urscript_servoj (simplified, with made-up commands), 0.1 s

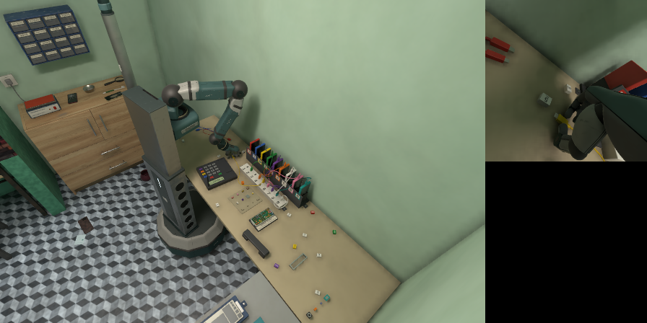R joints 35 84 127 -69 -7, 320 -172 -2, -2 -8 -100, 87 -50 2, 5, tips 18 32 107, 18 61 108, 6 43 71. Torso joints 806. Base. Camera -541 -1028 1249, 51 46 -73, 68 -73 1
servoj([0.6186, 1.4634, 2.2079, -1.1996, -0.1212])
rq_move(241)
set_thumb([0.018, 0.032, 0.107])
set_index([0.018, 0.061, 0.108])
set_middle([0.006, 0.043, 0.071])
set_torso([0.806])
set_base([0.000, 0.000, 0.0000])

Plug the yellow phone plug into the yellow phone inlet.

servoj([0.6411, 1.4669, 2.1992, -1.1869, 0.0664])
set_index([0.017, 0.061, 0.108])
set_middle([0.006, 0.043, 0.073])
set_base([0.000, 0.000, -0.0003])
